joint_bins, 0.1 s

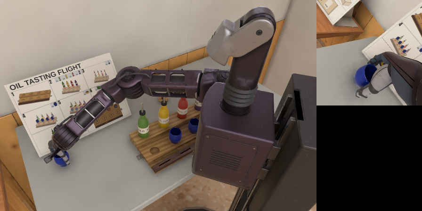R joints 87 -2 -113 63 58 -69 99, 607 58 41, 0 0 -100, 94 -34 0, 67, tips 13 -1 105, 20 79 106, 6 79 105, -8 33 55, -18 33 50. Torso joints 670. Base. Camera 84 435 766, 25 -71 -66, -94 -34 0

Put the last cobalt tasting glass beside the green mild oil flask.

128 128 128 128 128 128 128 199 128 132 128 128 124 128 128 123 128 128 128 128 128 128 128 128 128 128 128
